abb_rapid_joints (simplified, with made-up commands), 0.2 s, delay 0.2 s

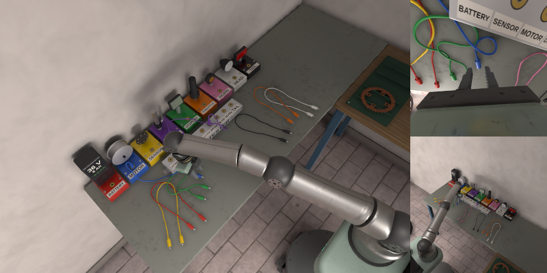R joints -16 73 13 29 -13 95 2, 673 225 45, -26 -10 -96, 36 -93 0, 28. Torso joints 514. Camera 277 479 1117, 39 -32 -86, -72 -69 -7
MoveAbsJ [-16.5,72.8,13.5,28.8,-12.6,95.4,1.7], v10, fine, tool0;
g_MoveTo 28.4;
Set_torso [514.2];

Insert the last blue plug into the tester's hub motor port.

MoveAbsJ [-16.5,73.2,13.4,29.4,-12.9,94.1,0.9], v50, fine, tool0;
